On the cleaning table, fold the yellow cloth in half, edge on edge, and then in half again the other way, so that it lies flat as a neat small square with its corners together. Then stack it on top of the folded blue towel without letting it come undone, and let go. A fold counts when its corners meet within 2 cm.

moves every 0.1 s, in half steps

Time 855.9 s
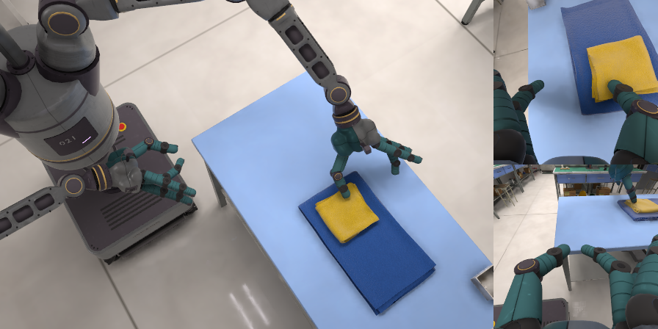C568 R420877406583537543546500411024t500472732i537664707m500525734r463660711e261809309 L588885384537572441409515461154t500593732i537337708m500410735r463336707e479759487

L514492508
L513494511
L513496511
L513494511
L512494509
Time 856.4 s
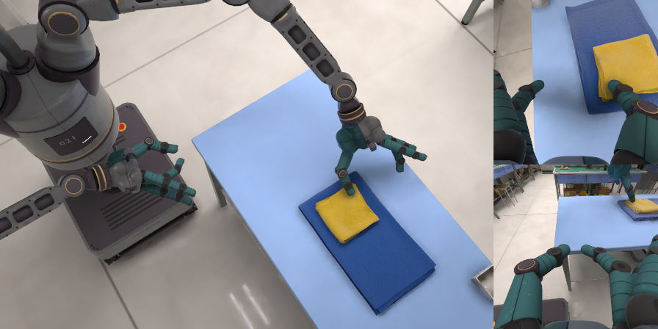C568 R420877406583537543546500411024t500472732i537664707m500525734r463660711e261809309 L592884386538572441409515461154t500593732i537337708m500410735r463336707e479761487

L511490507
L507486505
L505480504
L499478503
L493478500
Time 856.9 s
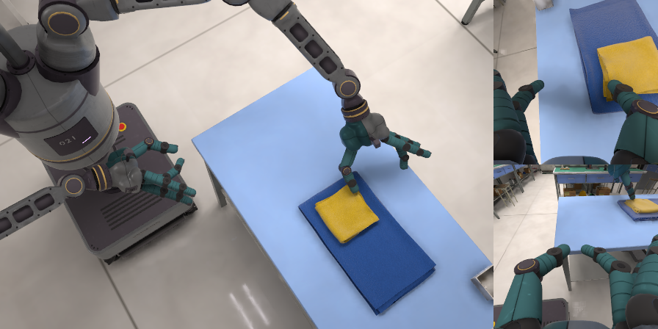C568 R420877406583537543546500411024t500472732i537664707m500525734r463660711e261809309 L595881388538571441409516461154t500593732i537337708m500410735r463336707e479760487

L481478495
L468476488
L456476484
L452476481
L456480484
